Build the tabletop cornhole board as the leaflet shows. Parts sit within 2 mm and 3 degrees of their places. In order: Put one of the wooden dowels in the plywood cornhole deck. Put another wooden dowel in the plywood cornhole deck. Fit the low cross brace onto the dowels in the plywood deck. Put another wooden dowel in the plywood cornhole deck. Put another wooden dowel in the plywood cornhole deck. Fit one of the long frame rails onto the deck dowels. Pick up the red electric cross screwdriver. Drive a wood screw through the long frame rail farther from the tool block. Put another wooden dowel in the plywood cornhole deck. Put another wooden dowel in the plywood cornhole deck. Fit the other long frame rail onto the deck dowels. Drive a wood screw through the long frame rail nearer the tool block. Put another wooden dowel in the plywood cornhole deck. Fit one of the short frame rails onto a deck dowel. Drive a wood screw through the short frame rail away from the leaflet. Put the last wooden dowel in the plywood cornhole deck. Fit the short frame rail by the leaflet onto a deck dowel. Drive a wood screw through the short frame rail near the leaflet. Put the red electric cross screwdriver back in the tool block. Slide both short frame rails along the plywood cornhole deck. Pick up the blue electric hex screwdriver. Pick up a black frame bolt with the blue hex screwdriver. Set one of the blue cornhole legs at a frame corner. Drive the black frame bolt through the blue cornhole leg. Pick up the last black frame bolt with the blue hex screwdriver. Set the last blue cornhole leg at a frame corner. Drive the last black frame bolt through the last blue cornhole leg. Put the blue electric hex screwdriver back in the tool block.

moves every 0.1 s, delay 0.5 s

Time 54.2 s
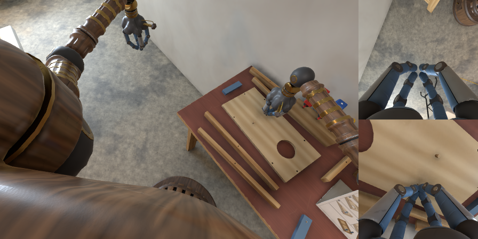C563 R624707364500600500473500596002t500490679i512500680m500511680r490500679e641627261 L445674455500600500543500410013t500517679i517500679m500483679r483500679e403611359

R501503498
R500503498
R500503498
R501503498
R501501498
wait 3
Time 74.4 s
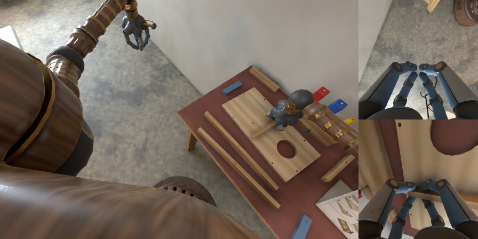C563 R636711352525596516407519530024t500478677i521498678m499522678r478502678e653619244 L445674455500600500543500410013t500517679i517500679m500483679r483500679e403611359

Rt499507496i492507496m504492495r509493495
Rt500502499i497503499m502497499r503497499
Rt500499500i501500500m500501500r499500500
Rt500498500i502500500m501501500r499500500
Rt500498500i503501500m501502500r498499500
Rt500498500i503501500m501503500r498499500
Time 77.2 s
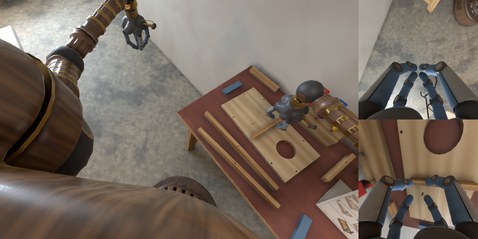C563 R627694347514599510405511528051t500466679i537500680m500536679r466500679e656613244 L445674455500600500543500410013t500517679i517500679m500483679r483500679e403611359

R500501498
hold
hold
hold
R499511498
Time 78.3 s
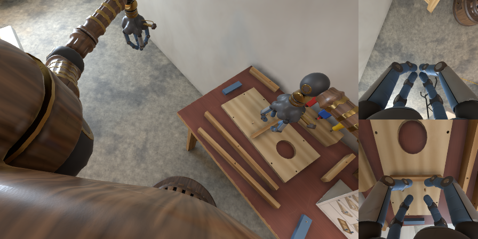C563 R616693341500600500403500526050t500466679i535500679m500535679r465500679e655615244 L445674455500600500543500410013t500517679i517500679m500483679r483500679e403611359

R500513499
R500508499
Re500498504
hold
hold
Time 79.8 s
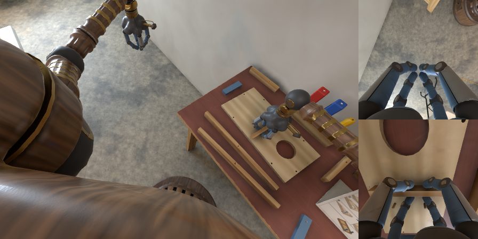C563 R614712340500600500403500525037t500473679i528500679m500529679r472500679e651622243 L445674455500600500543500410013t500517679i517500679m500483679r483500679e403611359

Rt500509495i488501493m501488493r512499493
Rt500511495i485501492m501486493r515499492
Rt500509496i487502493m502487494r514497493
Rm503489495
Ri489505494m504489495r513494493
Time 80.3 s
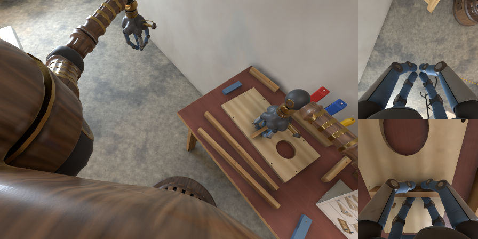C563 R614712340500600500403500525030t500476679i523499679m499525679r475501679e651622243 L445674455500600500543500410013t500517679i517500679m500483679r483500679e403611359

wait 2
R500492499
R500483499t500508496i490506495m505490495r513493494
R501472499
R500465500i490507495r513492494
R497469511
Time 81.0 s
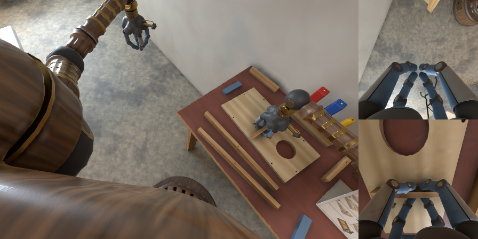C563 R614712340500600500403500525024t500478678i520498677m498522677r477503678e651622243 L445674455500600500543500410013t500517679i517500679m500483679r483500679e403611359

R493481522
R491498530i490508495m506490495r513491493
R490511532
R493517521
R497516508e493504511
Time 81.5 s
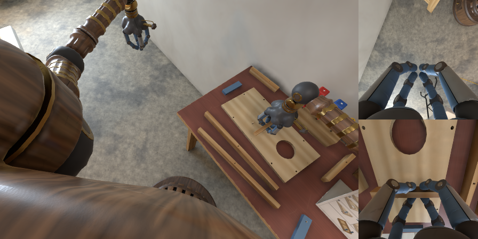C563 R614697342500600500403500525024t500478678i520498678m498522677r477502678e654617246 L445674455500600500543500410013t500517679i517500679m500483679r483500679e403612359

R499510500t499508496i490509495m507490495r513490493
hold
hold
hold
hold
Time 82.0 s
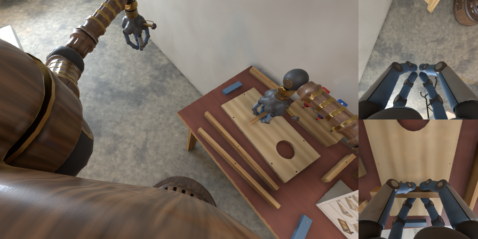C563 R610702354500600499403500525025t500478678i520498678m498522677r477502678e649618258 L445674455500600500543500410013t500517679i517500679m500483679r483500679e403611358

Rt499508496i490509494m508490495
hold
hold
R499505497501500499500
R498509495
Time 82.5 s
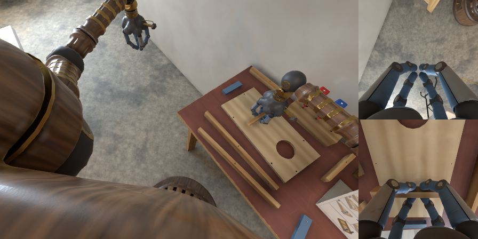C563 R610703355500600500403500525025t500478678i521498678m498522677r477502678e648618258 L445674455500600500543500410013t500517679i517500679m500483679r483500679e403611359

R498506495501501500500t499508496m509490495
R500502497
R501503499
R501505499t499508496m509490495
R501507499t499508496
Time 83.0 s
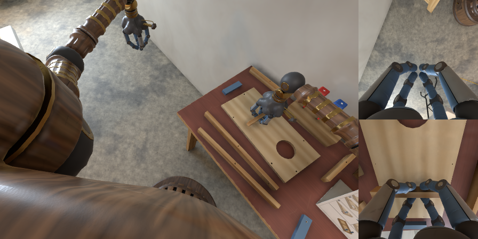C563 R609705354501600501403500525025t500478678i521498677m498522677r477502678e648619257 L445674455500600500543500410013t500517679i517500679m500483679r483500679e403611359

R500507499t499508496
R500507498t499508496r513490493
R500509498t499508496
Rt499508496i490509495
Rt499508496
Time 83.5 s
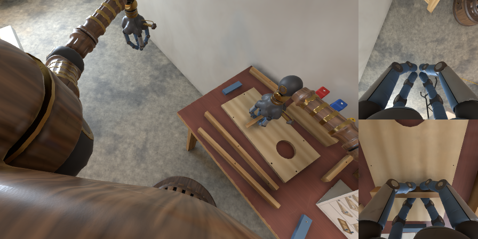C563 R609708354500600501403500526025t500478678i521499677m498523677r478502678e647621257 L445674455500600500543500410013t500517679i517500679m500483679r483500679e403611359

R500507498t500507496i488502494m502489494r512498494
hold
hold
Ri491503495m505490495r512495494
R500504499
Ri492505496r511493495
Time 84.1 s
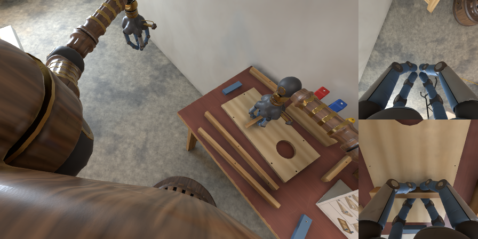C563 R610709354501600501404500526024t500479677i520498677m498523677r478503677e647621257 L445674455500600500543500410013t500517679i517500679m500483679r483500679e403611360

Rt500505498i494504497m504492497r508496496
R500502499t500502499i498501499m502497499r503498499
R500500499t500499500i501500500m500501500r499500500
R500500499t500499500i501500500m500501500r499500500
R500498499t500498500i502500500m501502500r498500500
R500490499t500498500i502501500m501502500r498499500
R500480499i502501500m501502500r498499500
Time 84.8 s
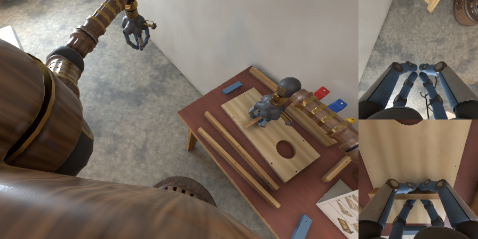C563 R609709354501600501404500526023t500479677i519497676m495522676r479505677e647622257 L445674455500600500543500410013t500517679i517500679m500483679r483500679e403611359

R500478498t500499499i502501500
R500482498
R500490499t500498501i504501501m501501501r498498501
Rt500497501i505502501m503502501r497497501e501495505
Rt500497502i505502502m503503502r497496502
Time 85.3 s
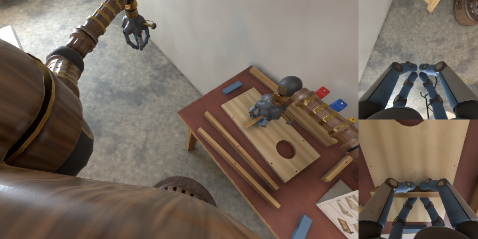C563 R609705354501600501404500526029t500476677i522497676m496525677r476505677e648620256 L445674455500600500543500410013t500517679i517500679m500483679r483500679e403611359

Rt500497501i504502502r497497501
R503499500t500501501i500501502m502500501r501498501 L502499497500501500500t500498500i498500500m500503500r503500500
R514497507t500504501i497501501m501496501r504499501 L513500489500505500500t500495500i496500500m500505500r505500500
R526496515i495500500r505500500 L525502481500510500500i495500500m500505500r506500500
R536494521t500505500i494500500m500495500r506500500 L535505475500515500500t500495500i495500500m500506500r506500500
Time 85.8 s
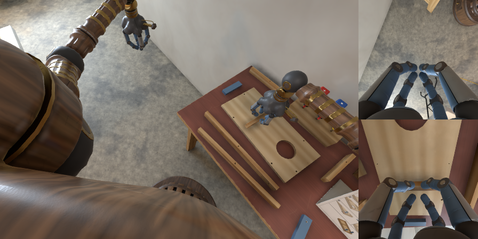C563 R609700354501600501403500526034t500473678i526499677m498527678r473502678e650617257 L445674455500600500543500410013t500517679i517500679m500483679r483500679e403611359

R540494523499499500500t500506500i494500500m500494500r506500500 L541506470500518500500t500495500i495500500m500506499r506500499e506510497
R532499519t500506500i494500500m500494500r506500500 L543505469500518500500t500495500i494500500m500507499r507500499e507508498
R520503512t500506500i494500500m500494500r506500500 L543505469500518500500t500494499i493500499e509509499
R510502505t500506499i494500499m500494499r507500499 L543506468499518500500t500495497i493500496m500508496r509500496e512509501
R503500500t500506499i494500499m500494499r506500499 L542505468499518499500t500493496i491500495m500511495r511500494e513507502
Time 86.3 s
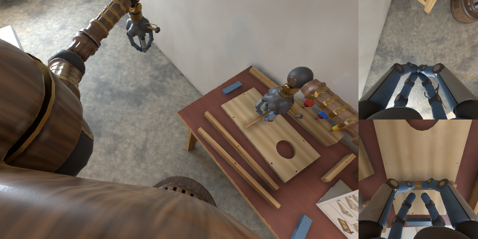C563 R620699360500600501403500526028t500476679i524500679m500524679r477500679e650614260 L455676448500600500529500404005t500512679i513500679m500487680r488500680e403616357

R500500498501500500500t500506500i494500500m500494500r506500500 L542505469499519499500e514506503
R499500498i495500500m500495500r505500500 L542506469499519500500t500493497e516505504
Rt500505500i495500500m500494500r506500500 L542506469500518500500r510500495e518505505
Rt500506499i493500499m500493499r507500499 L542506470500518500500e519504505
Rt500503499i496500498m500496498r505500498 L542506469499518500500m500509495r509499495e521503507
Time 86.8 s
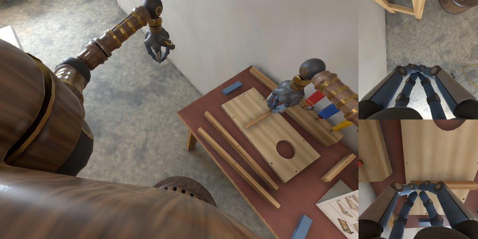C563 R630699366500600500403500525010t500486679i515500679m500515679r486500679e649612265 L478679431500600500494500400002t500510680i512500681m500489681r489500681e406621355

Rt500507496i491500495m500491495r509500495 L542506469499518499500t500494497i491501496e522502507
Rt500507496i491500495m500491495r510500495 L542506469500518499500m501509495e523502507
Rt500507497 L542505469500518499500t500494496i492501495e525501508
L542506469500518500500t500495496e527501508
Rt500506497r509500495 L542506470500518500500e529500508
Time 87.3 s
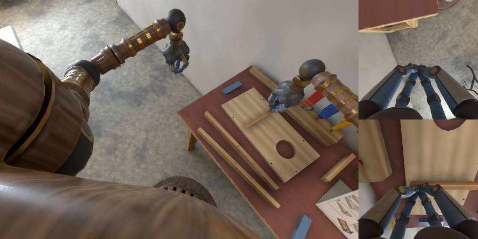C563 R629700366500600500403500525003t500489681i512500681m500512681r488500681e649612264 L502683414499600500459500409001t500510681i512500681m500489681r489500681e415624357

Ri492500496r508500495 L542506469499518499500m501508495e530500507
Rm500492496 L541505469499518499500i492500496r508499495e531499507
L541506469500518500500e533498506
Rt500505497 L541506470500518500500e535498505
Rm501492496r508500496 L541505470500518499500e536498504
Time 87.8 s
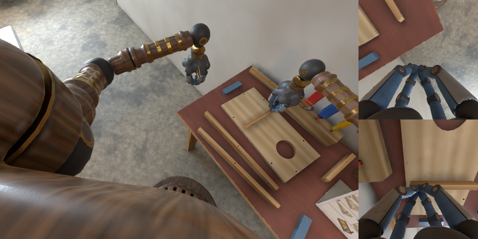C563 R629700366500600500403500525002t500490680i512501680m500512680r489501681e649612264 L526687397499600500430500429002t500511680i512500680m501490681r489500681e428624361

L541505470500518499500t500495497i493501496m502508496e537497503
Ri493500496r508501496 L541506470500518499500e539496502
Rt500505497r507501496 L541506469500518499500m502507496r507499496e540496501
Ri493501496 L541506469500518499500e541496499
L541505469500518499500i493501496m501507496e542495496
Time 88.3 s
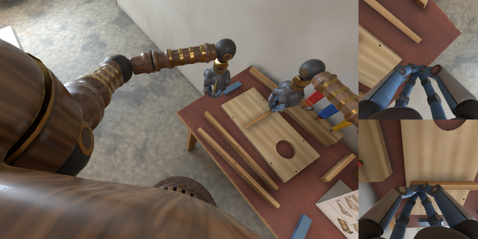C563 R629700366500600500403500525002t500490680i512501680m500512680r489501680e649612264 L551691378499600500408499461002t500511680i512500680m501489680r489500681e446624364

Rm500493496 L541505470500518499500e543494494
Rt500504497 L541505470500518499500m501507496e544494492
Ri493500496r507501496 L540506470500518499500t500496497e544494490
L537506471500517499500e541494489
L526507479500512499500
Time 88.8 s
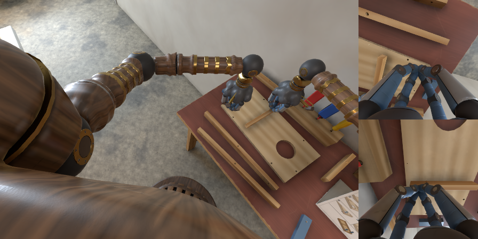C563 R629700366500600500403500525002t500490680i512501680m500512680r489501680e648612264 L572694362499600500400499492002t500511679i512500680m501489680r489500680e468621363

Rm501493496 L514507489501507499500i494502496
Rr506501496 L504504496m501506496r506499496
L499501499
Ri494500496 Li494501497
hold
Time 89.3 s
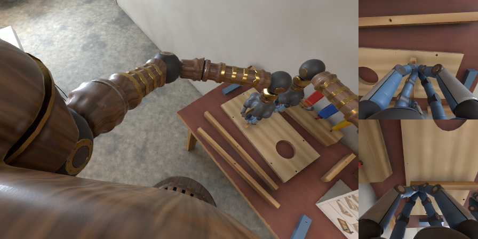C563 R629700366500600500403500525002t500490679i512500680m500512680r489501680e648612265 L593698347499600500403499523002t500511679i512501680m501489680r489500680e490617358

Ri494500497r506500497
Rt500504498m500494497
L498499500t500496498
R497498500 L497500500
L497500500
hold
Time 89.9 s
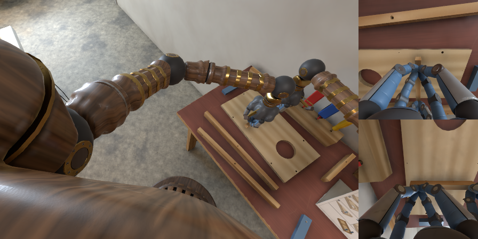C563 R629700366500600500403500525002t500490679i512500679m501512680r489501680e648612264 L595700346500600500403500526002t500511679i512501679m501489679r489500680e492618357

Ri494499497 Lr506499497
hold
R499501499 L499500500m502506497
R499506499 L498504500i495501497
R499509500t500503498 L498509499
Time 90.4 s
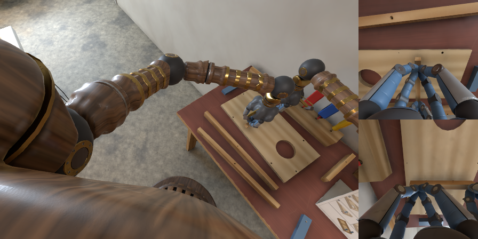C563 R628699366500600500403500525002t500490679i512500680m500512680r488501680e648612265 L594700347500600500403500526002t500511679i512501679m501489679r489500680e491618357

R499510500i495500497 L499510499m501505497
R499513500m500495497r505500497 L499513499t500497498m501505497r505499497
R499517500t500504497 L499516499
R499519499t500505497i493501496m499494496r507501496 L498518499r505498497
R499521499t500509496i488501494m499489494r512501494 L498519499t500493497i491500496m500509496r509499496
R499521500t500511495i486501493m499486493r515500493 L498520499t500490495i486500493m500514493r514499493
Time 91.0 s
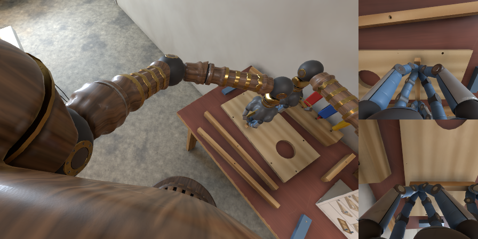C563 R629702367500600500403500525002t500489679i512500680m501511680r489500680e648613265 L595702347500600501403500526002t500511679i513501679m502490679r489500679e491619357

R499519499i486500493 Lt500490496i487499494m500513494r515499495
R499518499i485500493 Lt500492497i490499496m500510496r512499497
Rt500510495 Li489499496
Rm499486493r515500493 Lm498511495r511500496
Rr515500492 L499518498t500491496r511500495
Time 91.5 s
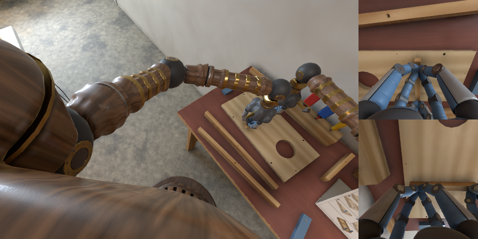C563 R630705368500600501403500525001t500490679i511500679m501511679r489501679e647615268 L596705348501600501403500526001t500511679i512501679m501490679r489500679e493621357

R499517499t500511495i485500492 L499519499
Ri484500492m499485492r516500492 L498520499i488499494
R499516499 Lr512500495
R499517499 Lt500490495m498512494
R498520499t500511494 L498517498
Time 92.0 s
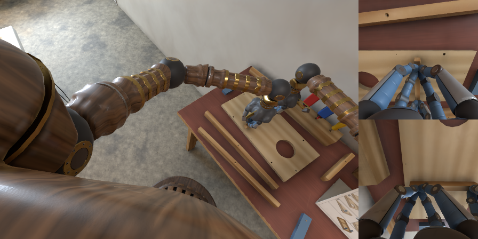C563 R630705369500600501403500525000t500490679i511500679m501510679r490500679e648615268 L596705349501600501403501525001t500511680i512501680m502490680r491500681e494621358

R498521498e496505502 L498516497
L498516497
hold
L498516498
hold
hold
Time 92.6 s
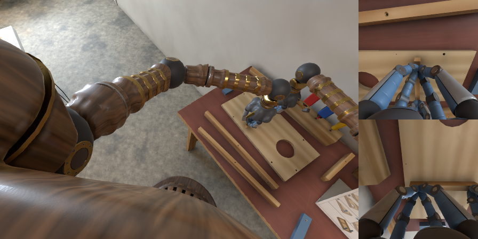C563 R631705369501600501403500525000t500491680i511500680m501510680r490501680e648615268 L596705349501600502403501525001t500511681i512501680m502490681r492499681e493621358

R498509498 L498507498
R498498497t500508495i488500493m499488493r512499493 L498499498t500493496i490499495m498509495r508501495e501497502
R498492498t500501497i496500496m499497496r503499496 L498495498t500499497i497499496m498502496r501501496e501495503
R498489498t500495498i503500498m499503498r496499498 L498492498t500504498i502499498m498496497r493501498
R497490497t500495499i504500499m499505499r495499499 L497492497t500504498i504499498m498495498r494501497
Rt500496500
Lt500502500i502500500r498500500
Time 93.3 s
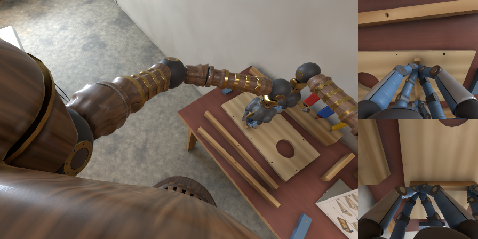C563 R629704367500600500403500525001t500490680i511500680m501511680r490501680e647614266 L595704348500600501403500526002t500511681i512501681m502489681r491499682e492620357

Rr499500500
hold
hold
hold
hold
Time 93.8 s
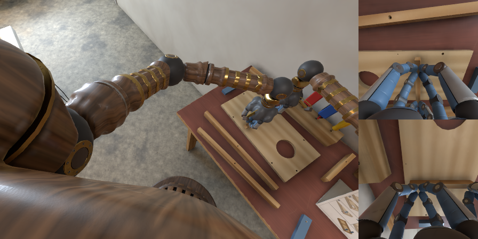C563 R629701367500600500403500525011t500485679i515500679m500516679r485500679e648613265 L594702347500600501403500526011t500515678i516500678m500485679r485500678e491619357

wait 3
R501484498t500497500i503500500m500503500r497500500 L498491499
R503469495500501500500 L498482499
R511462488500506500500i503500500e512485491 L499480499
R518463481500511500500e514486485 L499484499
R524462477500513500500e515486479 L499491500
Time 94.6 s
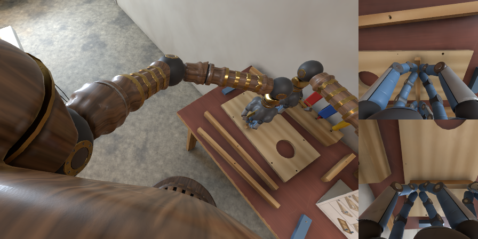C563 R629702366500600500403500525012t500484679i515500679m500516679r485500679e648613265 L594702347500600500403500526012t500516679i516500679m500484679r484500679e491619357

R525463475499514501500e514487477
R527463474499514500500e513488478
R528465474499514500500e513487475
R529468472499514500500
R532472469499514500500
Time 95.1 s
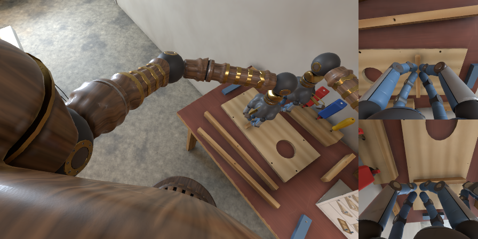C563 R635685360501600501407500536018t500481679i518500679m500519679r482500679e655606255 L594694346500600500403500526012t500516679i516500679m500484679r484500679e491616359

R534481467500515501500
R536487465500515500500 L499499499
R537493465499514500500e505496470
R537497465499514500500e503497471
R537500464499514500500e501500471
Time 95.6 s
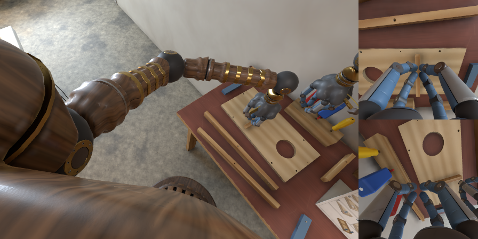C563 R651666345501600501420500560018t500481679i519500679m500519679r482500679e662599239 L594694347500600500403500526012t500516679i516500679m500484679r484500679e490616359

R537501464500513500500e500501472
R537503465500513499500
R537507465499513499500
R536511465499514500500
R535514466500515500500e496505481
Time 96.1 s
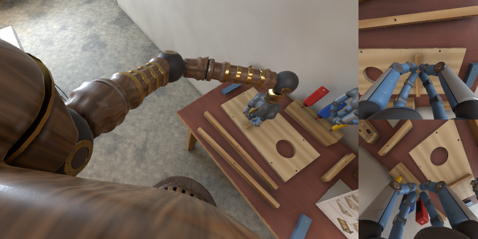C563 R672661326500600501440499580018t500481679i519500679m500519679r482500679e664599220 L594694347500600500403500526012t500516679i516500679m500484679r484500679e490616359

R534517467500514499500e496505483
R534519467500514499500e496506486
R534521467500514499500
R534520468500513499500
R533520468500513499500
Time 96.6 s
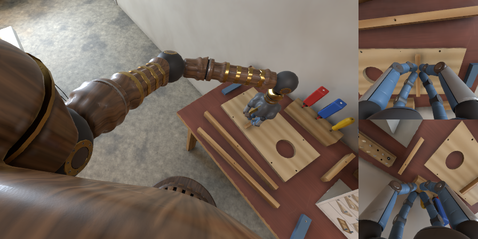C563 R693666306499600500463499593018t500481679i519500679m500519679r482500679e662601205 L594694347500600500403500526012t500516679i516500679m500484679r484500679e490616359

R533520468500514499500
R533520467500514499500e499503499
R533520468500514499500
R531520470500513499500
R526520474500512499500
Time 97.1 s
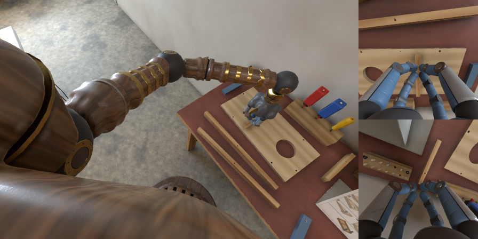C563 R713677288499600501489499599018t500481679i519500679m500519679r482500679e659606197 L594694347500600500403500526012t500516679i516500679m500484679r484500679e490616360

R517519483499508499500
R507518493
R501511498
hold
hold
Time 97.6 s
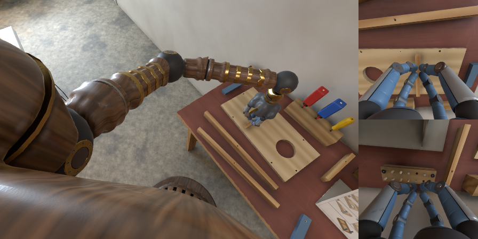C563 R732690270499600501515499599018t500481679i519500679m500519679r482500679e657608197 L594694347500600500403500526012t500516679i516500679m500484679r484500679e490616360

R498499500
hold
hold
hold
hold
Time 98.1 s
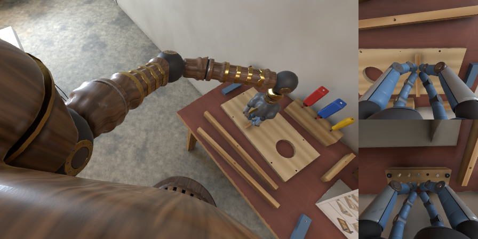C563 R735696267500600500520500598018t500481679i519500679m500519679r482500679e657610199 L594694347500600500403500526012t500516679i516500679m500484679r484500679e490616359

hold
R498497500
hold
hold
hold
R498507499
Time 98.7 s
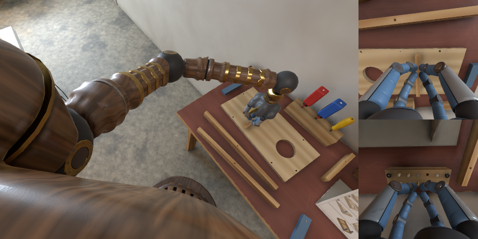C563 R735696267500600500520500598018t500481679i519500679m500519679r482500679e657610199 L594694347500600500403500526012t500516679i516500679m500484679r484500679e490616360

R497516498e499504507
R497518499
R499514499
R498508499
R498501499
hold
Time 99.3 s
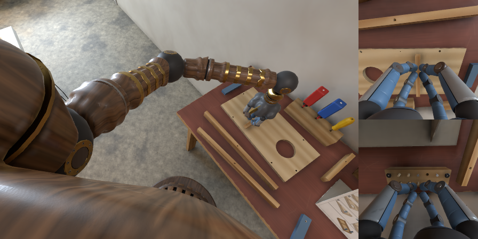C563 R735699267500600500520500598018t500481679i519500679m500519679r482500679e657611199 L594694347500600500403500526012t500516679i516500679m500484679r484500679e490616360

hold
Rt500503500i498500500m500497500r503500500
Rt500505500i495500500m500495500r505500500
Rt500505500r505500500
Rt500505500i495500500m500495500r506500500
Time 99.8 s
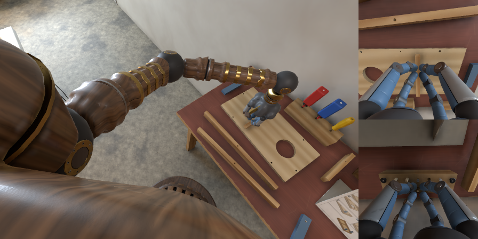C563 R735704267500600500520500598018t500481679i519500679m500519679r482500679e656613200 L594694347500600500403500526012t500516679i516500679m500484679r484500679e490616359

Rt500505500i495500500m500495500r506500500
Rt500505500i495500500m500495500r506500500
Rt500502499i494500499m500499499
Rt500503498i495500497m500495497r506500497
Rt500505496i493500495m500492495r508500494
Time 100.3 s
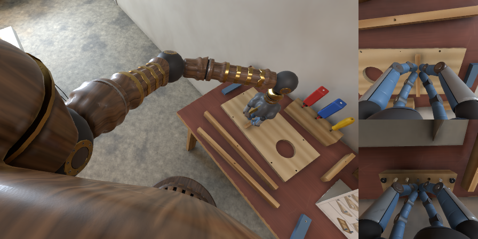C563 R735704267500600500520500598008t500487679i514500679m500514679r486500679e656613200 L594694347500600500403500526012t500516679i516500679m500484679r484500679e490616359

Rt500505497
hold
Rm500494497r507500496
hold
R499497500
R499489500
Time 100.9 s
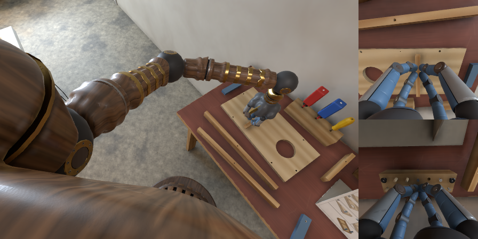C563 R735704267500600500520500598003t500489679i512500679m500512679r489500680e656613200 L594694347500600500403500526012t500516679i516500679m500484679r484500679e490616360

R498480500
R496470502
R492465509e506487499
R483475523500498500500e505491506
R474491536500495500500e503500515
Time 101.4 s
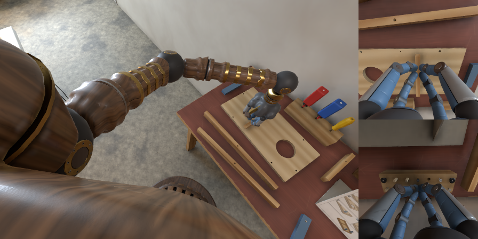C563 R735704267500600500520500598003t500489679i512500679m500512679r489500679e656612200 L594694347500600500403500526012t500516679i516500679m500484679r484500679e490616360

R470498542500494500500e502504521 L499499500
R470499543500495501500e501504523
R469499542500496501500e502503525
R468499541500495500500e501504525
R465499537501495500500e500505521
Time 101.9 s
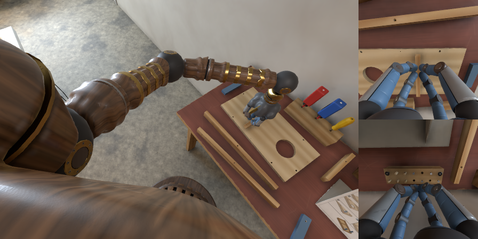C563 R730690275501600500518500598003t500490679i512500679m500512679r489500679e658609200 L594694347500600500403500526012t500516679i516500679m500484679r484500679e490616360

R461500531501495500500
R455500522500495500500
R451501513500494501500
R449502503500494501500e493512491
R449502496500495500500e492511486
